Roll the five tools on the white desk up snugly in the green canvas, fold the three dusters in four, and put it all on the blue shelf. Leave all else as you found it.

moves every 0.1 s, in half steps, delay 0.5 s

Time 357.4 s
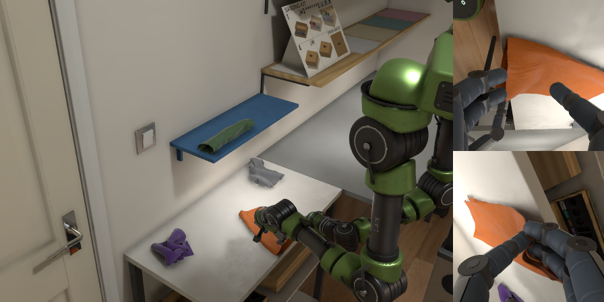C529 R566756561458576549533564430000t500495646i512504647m488504648e673698546 L541748547523587543420492559046t500532645i512469646m488469646e595698444

R473414526486502488500 L461458471511480492500i500499500
R471414528486502488500 L464458474513480490500t500501500i500499500m500499500
R471414528486502488500 L465462475513482490500t500501500i500499500
R471414528486502488500 L469464480511482492500
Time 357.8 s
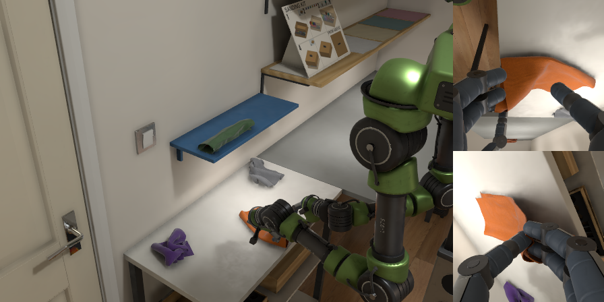C529 R562744565464582544535556425000t500495646i512503647m488504648e673698544 L535741542522583551413493550047t500533645i512469646m488468646e598698443

R471414528487504490500 L475466485510486493500
R471416528490506490500 L480468491510490493500
R470416529490508490500 L485470496509494494500
R470416529492508491500 L487472498509494494500
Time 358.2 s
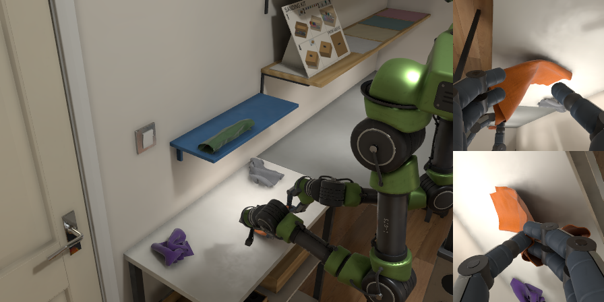C529 R557731569470588537538547420000t500495646i512503647m488504648e667699541 L529735538521579558408495540049t500533645i512468646m488468646e600698444

R468416531492508491500 L491472503509494494500
R470416529492506491500 L493474504509494494500
R470416532493506490500 L494474506509496494500
R470418529492506491500 L494474506510496496500
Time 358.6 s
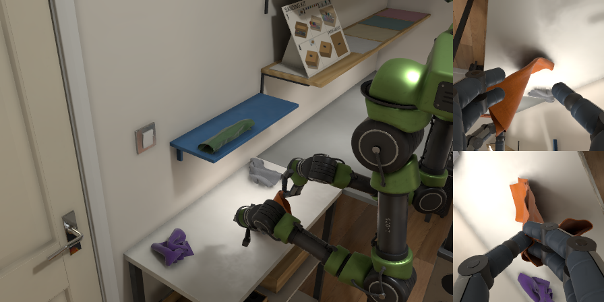C529 R553718573476591533538540417000t500495646i512503647m488504648e655700541 L525730536520574564406497533050t500534645i512468646m488467646e601698445

R470418532492508491500 L494474506510496496500
R470420529492508491500 L494476503509496494500
R473422529493508490500 L494478503509496494500
R474426525493508493500 L496478504509496494500
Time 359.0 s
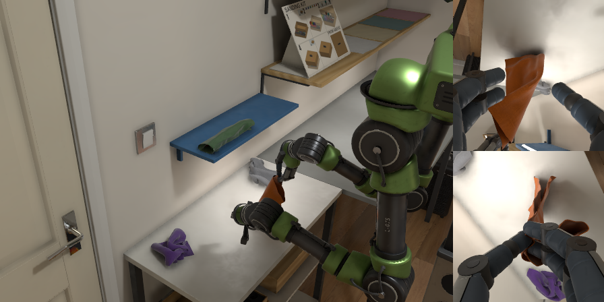C529 R548706578482594529537534413000t500495646i512503647m488504648e641699542 L524726537520571568405498531050t500534645i512468646m488467646e600698446

R476432524493506493500 L497480503507496496500
R480442519 L499482504506496497500
R487458515497502497500
R494476508 L501492501
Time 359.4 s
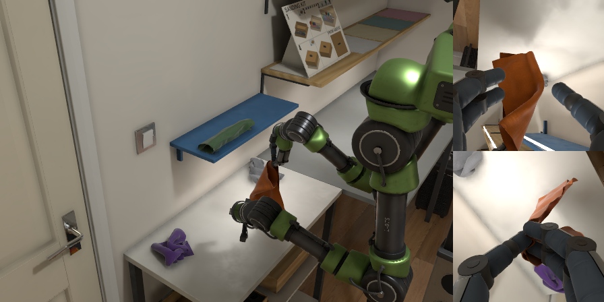C529 R543693583487596526535528411000t500495646i512503647m488504648e626695544 L522722538521567571404499528050t500534645i512468646m488467646e600698447

hold
hold
hold
hold
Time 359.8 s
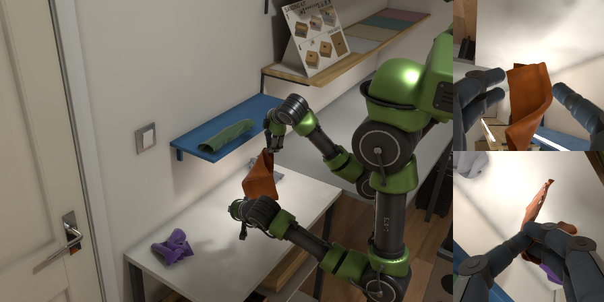C529 R539684586491597523533525409000t500495646i512503647m488504648e615690547 L522719539520564574404500526050t500534645i512468646m488467646e600698447

hold
hold
hold
hold
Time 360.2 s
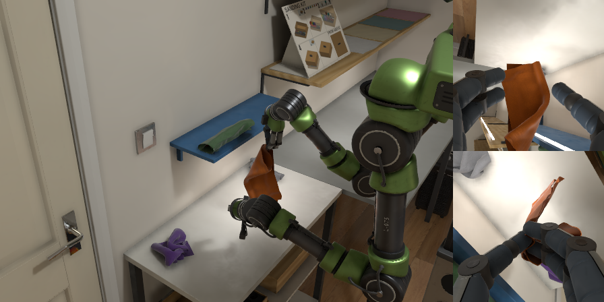C529 R539683587492597523533524409000t500495646i512503647m488504648e614689547 L522719539520564574403500526050t500534645i512468646m488467646e600698447

hold
hold
hold
hold
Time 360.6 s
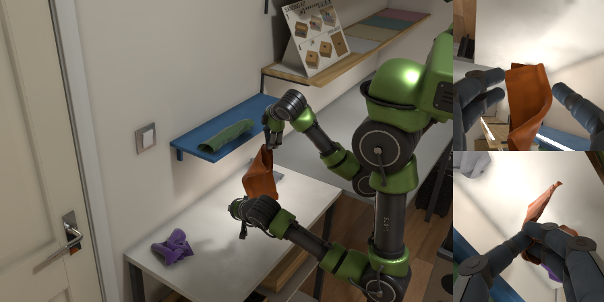C529 R539683587491597523533524409000t500495646i512503647m488504648e614689547 L522719539520564574403500526050t500534645i512468646m488467646e599698447

hold
hold
hold
hold
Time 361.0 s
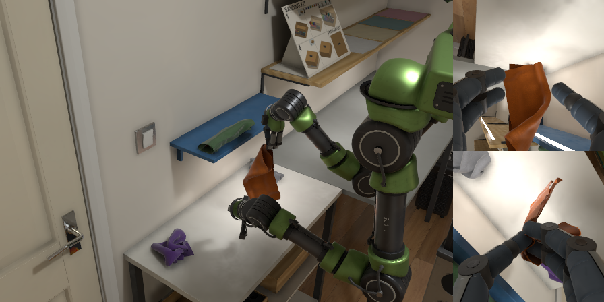C529 R539683587491597523533524409000t500495646i512503647m488504648e614689547 L522719539520564574403500526050t500534645i512468646m488467646e599698447

hold
hold
hold
hold
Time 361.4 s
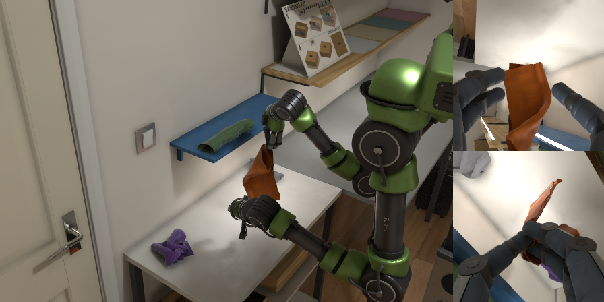C529 R539683587491597523533524409000t500495646i512503647m488504648e614689547 L522719539520564574403500526050t500534645i512468646m488467646e600698447

hold
hold
hold
hold
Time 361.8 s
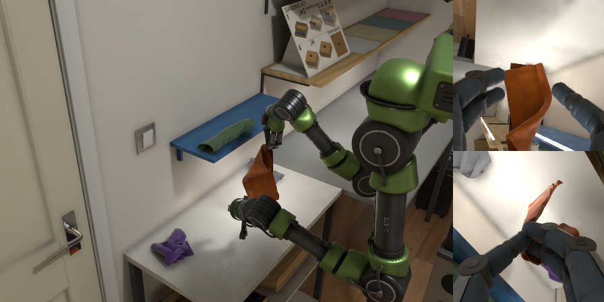C529 R539683587491597523533524409000t500495646i512503647m488504648e614689547 L522719539520564574403500526050t500534645i512468646m488467646e600698447

hold
hold
hold
hold
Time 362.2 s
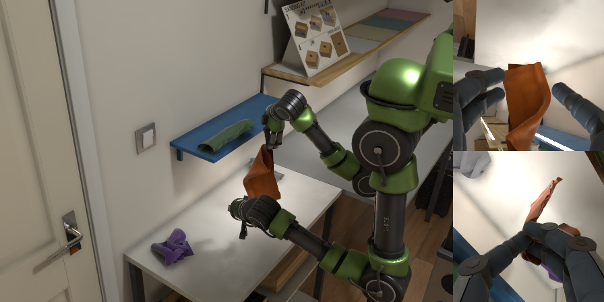C529 R539683587491597523533524409000t500495646i512503647m488504648e614689547 L522719539520564574403500526050t500534645i512468646m488467646e600698447

hold
hold
hold
hold
